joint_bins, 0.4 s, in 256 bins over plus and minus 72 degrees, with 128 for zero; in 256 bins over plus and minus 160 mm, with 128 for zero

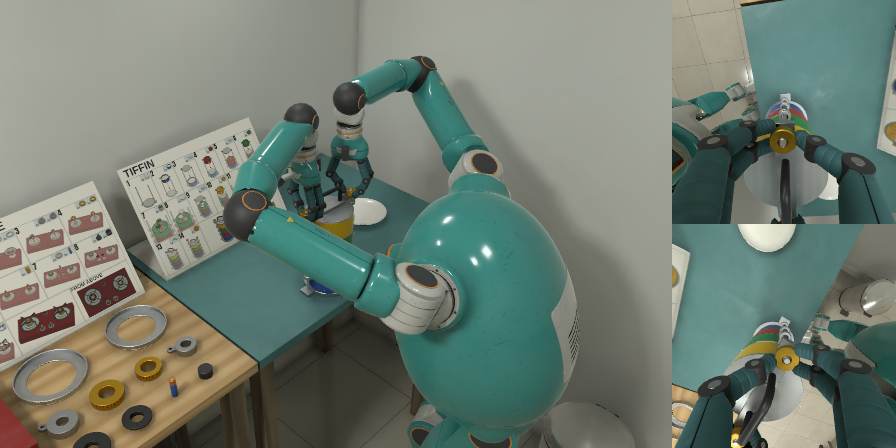R joints 128 72 -73 123 123 -95 -107, 342 -143 1105, -1 -1 -100, -99 -16 1, 16, tips 0 -16 145, 12 19 146, -12 16 146. L joints 126 40 -69 97 -66 98 59, 395 -14 1096, -2 1 -100, 88 -48 -2, 18, tips 0 18 144, 12 -17 145, -12 -16 145. Torso joints 439. Base. Camera -191 1120 1945, 34 -75 -57, -91 -41 0

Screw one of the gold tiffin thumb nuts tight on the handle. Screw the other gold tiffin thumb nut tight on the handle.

128 128 128 128 128 128 128 3 128 128 128 128 128 128 128 128 128 127 128 130 128 127 129 118 4 128 127 129 128 128 129 128 129 128 128 128 128 128
